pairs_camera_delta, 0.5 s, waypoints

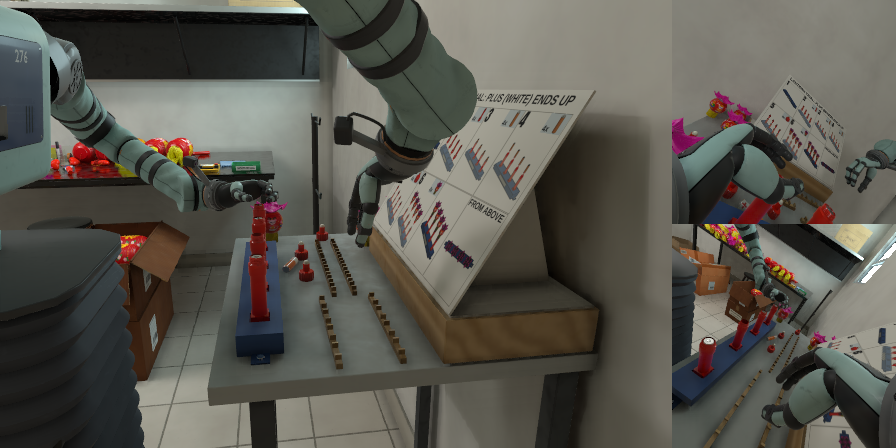R 29 10 597, -23 94 24, -11 -27 96, 30, tips 13 18 105, 18 60 105, 4 61 105. L -146 -52 882, 42 25 -87, -91 20 -38, 24, tips 12 -21 104, 18 -58 105, 3 -58 105. Base. Camera 1107, 0 -96 -28

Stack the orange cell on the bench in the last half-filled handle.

R: position x=+0 y=+0 z=+0 rotation rx=+0.1 ry=+0.0 rz=+0.0 grip=-1 thumb thumb_x=+0 thumb_y=-1 thumb_z=+0 index index_x=+0 index_y=-1 index_z=+0 middle middle_x=+0 middle_y=+0 middle_z=+0 | L: position x=-4 y=-8 z=+9 rotation rx=+1.1 ry=+0.1 rz=+0.5 grip=+2 thumb thumb_x=+0 thumb_y=+1 thumb_z=+0 index index_x=+0 index_y=-1 index_z=+0 middle middle_x=+0 middle_y=-1 middle_z=+0 | base forward=+0 left=+0 turn_left=+0.0
